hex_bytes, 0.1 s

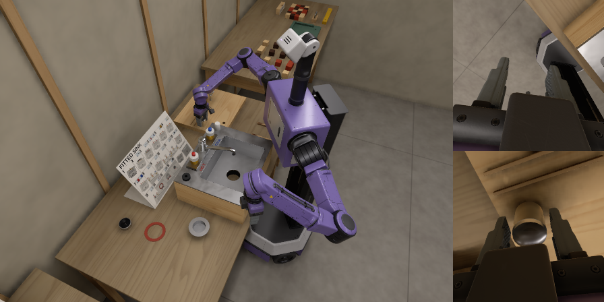R -148 1262 1331, 0 100 1, 51 -1 86, 54. L 94 996 547, 0 100 0, -20 0 98, 51. Base. Camera 1323, 0 76 65, 100 0 0

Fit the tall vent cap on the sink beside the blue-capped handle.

8017FF8007F27E87FFD8A800800800800800800752800800800
